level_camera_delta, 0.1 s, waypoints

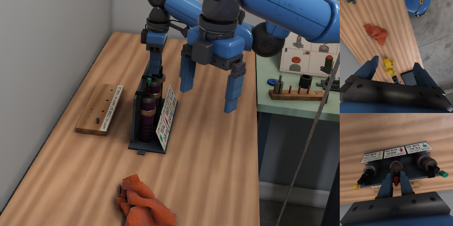R 12 686 1463, 0 100 0, -13 1 -99, 23. L 111 466 893, 0 100 0, 75 0 -66, 94. Base. Camera 881, 4 50 87, 100 -8 0

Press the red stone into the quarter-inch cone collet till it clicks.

R499500500499500500505 L499501500 B500500500
